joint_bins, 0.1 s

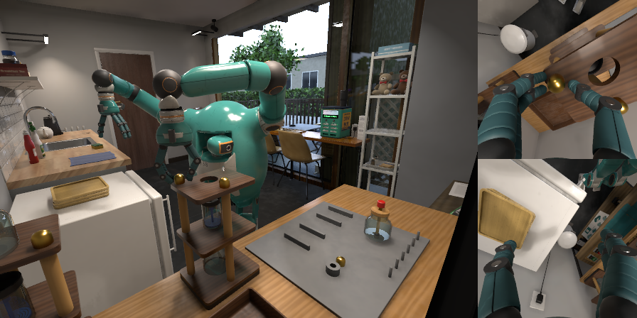R joints 74 126 -43 123 125 -99 -64, 249 -421 1157, 0 -1 -100, 0 100 -1, 126, tips 0 -75 146, 12 74 147, -12 74 147. L joints 123 42 -100 72 -58 85 164, 526 78 1102, 0 0 -100, -42 91 0, 33, tips 0 26 145, 12 -24 147, -12 -24 146. Torso joints 480. Base. Camera 1029 420 1315, -91 -31 -28, -31 95 -5

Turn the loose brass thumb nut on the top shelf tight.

128 128 128 128 128 128 128 255 128 128 128 128 128 128 128 128 128 128 128 128 128 128 128 128 42 128 127 128 128 128 128 128 128 128 128 128 128 128
